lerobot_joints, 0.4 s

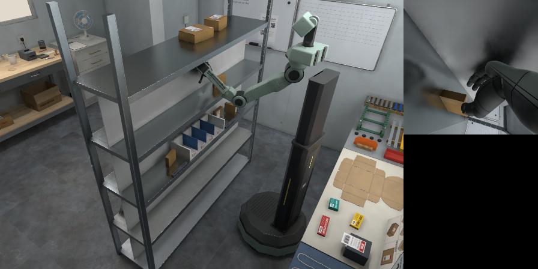R joints -29 47 86 -65 -106 -15, 699 110 491, -11 -77 -62, 99 -16 2, 47, tips 19 23 149, 31 89 150, 8 89 150, -13 49 80. Torso joints 827. Base. Camera -730 1636 1440, 57 -57 -58, -70 -71 1
{"j1.pos": -29.5, "j2.pos": 47.2, "j3.pos": 86.1, "j4.pos": -64.5, "j5.pos": -105.8, "j6.pos": -15.0, "grip.pos": 41, "thumb_x.pos": 19.1, "thumb_y.pos": 23.1, "thumb_z.pos": 148.5, "index_x.pos": 30.6, "index_y.pos": 89.4, "index_z.pos": 150.1, "middle_x.pos": 8.2, "middle_y.pos": 88.9, "middle_z.pos": 150.2, "ring_x.pos": -13.5, "ring_y.pos": 48.7, "ring_z.pos": 79.6, "t1.pos": 827.0, "forward.pos": 0.0, "left.pos": 0.0, "turn_left.pos": 0.0}

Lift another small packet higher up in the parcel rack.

{"j1.pos": -30.3, "j2.pos": 45.1, "j3.pos": 91.4, "j4.pos": -66.3, "j5.pos": -107.2, "j6.pos": -14.7, "grip.pos": 41, "thumb_x.pos": 19.4, "thumb_y.pos": 23.9, "thumb_z.pos": 148.5, "index_x.pos": 30.6, "index_y.pos": 89.4, "index_z.pos": 150.1, "middle_x.pos": 8.1, "middle_y.pos": 88.9, "middle_z.pos": 150.1, "ring_x.pos": -13.5, "ring_y.pos": 48.5, "ring_z.pos": 79.4, "t1.pos": 826.9, "forward.pos": 0.0, "left.pos": 0.0, "turn_left.pos": 0.0}
